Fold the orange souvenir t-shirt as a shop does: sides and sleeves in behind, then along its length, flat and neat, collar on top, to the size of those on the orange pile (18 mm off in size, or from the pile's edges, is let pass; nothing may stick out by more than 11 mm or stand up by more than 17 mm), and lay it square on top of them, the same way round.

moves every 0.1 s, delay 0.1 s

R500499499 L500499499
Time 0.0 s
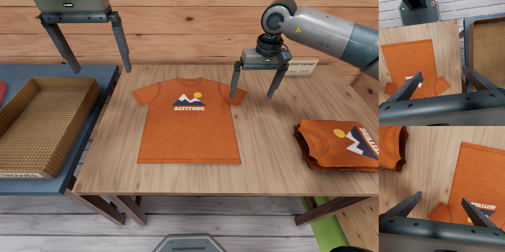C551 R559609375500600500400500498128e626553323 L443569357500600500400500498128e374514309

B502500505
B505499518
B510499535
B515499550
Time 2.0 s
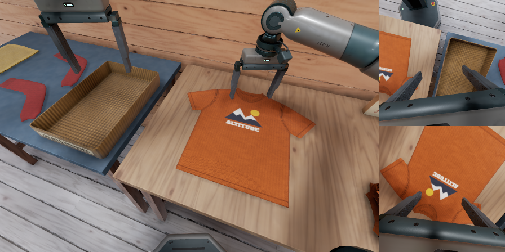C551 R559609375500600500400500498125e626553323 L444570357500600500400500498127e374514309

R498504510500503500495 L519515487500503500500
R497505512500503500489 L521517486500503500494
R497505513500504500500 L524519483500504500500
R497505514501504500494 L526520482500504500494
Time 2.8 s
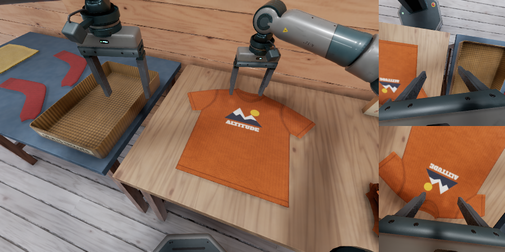C551 R557614386500600500400500509101e619555328 L462585345499600500400499508101e382517317

R496507519501505500500 L534528476500506499500
R496507519501506500492 L536529475500506500492
R495508520501506500500 L537529475500506500500
R496508521501506500493 L537530475500506500493
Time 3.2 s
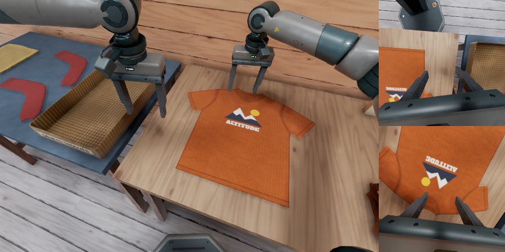C551 R555617393500600500401500516086e613556331 L475595336499600500401499515086e392520325

R496508521501505500500 L537529475500506499500
R496508520500506500493 L537530475500506499493
R495508519500506500500 L536528475500506499500
R495507519501506499494 L535528476500506499494e539515518
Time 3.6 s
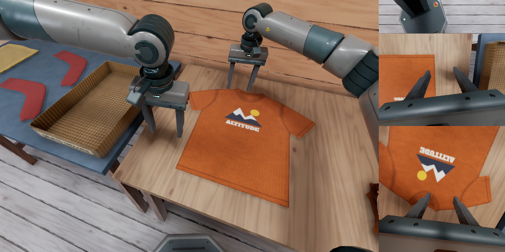C551 R554620401500600499403500523072e607557334 L489607327500600500403499523072e406525332

R495507518501505499500 L533527477500505500500e540513516
R496506517501505500494 L531526478500505500494
R497506516501505500500 L530524479500505500500
R497505515501504500495 L528522480500504499495
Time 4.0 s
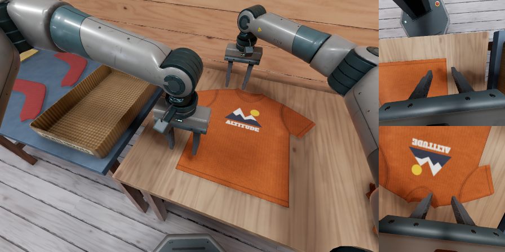C551 R553623408500600500404500529060e600558337 L501617320499600500404499529060e421530338

R496505514501504500500 L526520482500504499500
R496504512500504500497 L523519483500504499497
R496504511500503500500 L520516485
R498503509501503500500 L517514488500503500500
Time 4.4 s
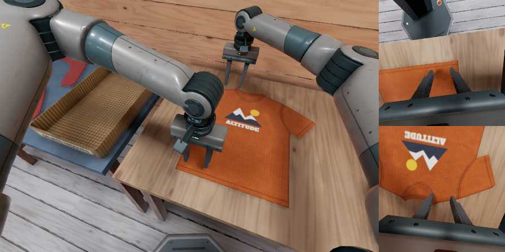C551 R552626413500600499406500534052e594559339 L510624314500600500406500534052e433535340

R498501505 L511508492
hold
L501500498500500499500
hold
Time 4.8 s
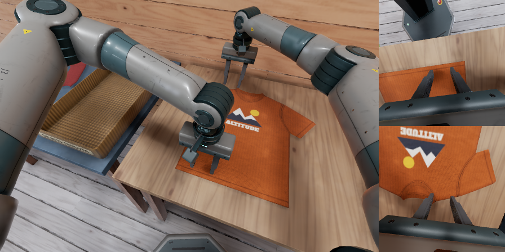C551 R551626414500600500406499535052e592559339 L512626312499600500406499535052e437537341

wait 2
R500499499 L499499499
hold
L498498498
hold
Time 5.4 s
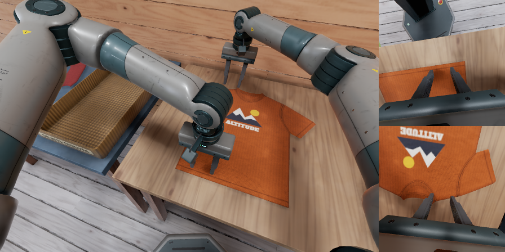C551 R551626414500600500406499535052e593559339 L512626312500600500406500535052e436537341

hold
hold
R498503500 L498504500
R497507500 L498508500
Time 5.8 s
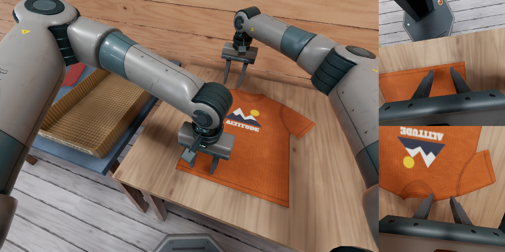C551 R551627415500600500406499535052e592559339 L512626312500600500406500535052e436537341

R496511501 L497512500
R496513501 L497513501
R496514501 L497514501
R497514500 L497514501
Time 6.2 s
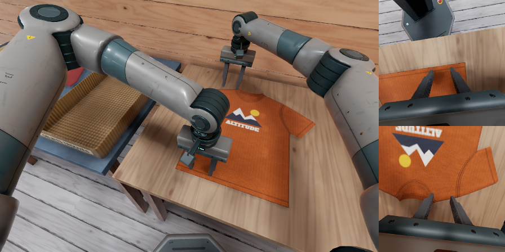C551 R550631415500600500407499535052e590562339 L511631312500600500406500535052e435541341

R498512500 L498513500
R499510500 L499511500
R499508500 L499509499
R499507499 L499508499
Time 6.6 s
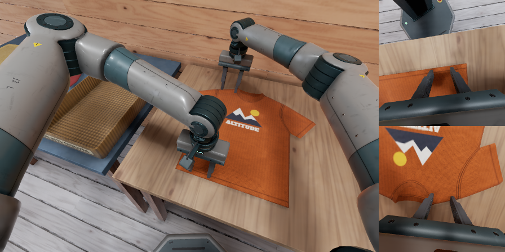C551 R550636416500600500407499535052e589564339 L511636312500600500406500535052e435545341

R499506498 L499506499
R499505498 L499505499
hold
R499501499 L499501499
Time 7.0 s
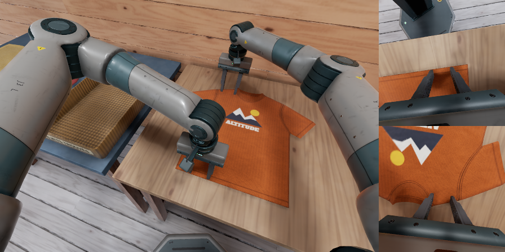C551 R550638416500600500406500535052e589565339 L511638312500600500406500535052e435546341

L499501499
hold
hold
R499501498
R499502498 L499502499
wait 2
R499502499500500500492 L499502499500500500492
hold
